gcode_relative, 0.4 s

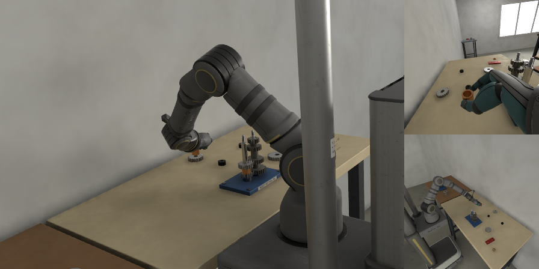R 558 -181 100, 71 -32 -62, -41 -91 0, 9, tips 13 24 104, 12 56 105, 6 37 54. Base. Camera -487 876 624, 66 -69 -31, -74 -66 -11

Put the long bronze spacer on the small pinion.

G91 G1 X-83.0 Y-20.0 Z64.0 A-0.4 B0.1 C-9.0 S0.0
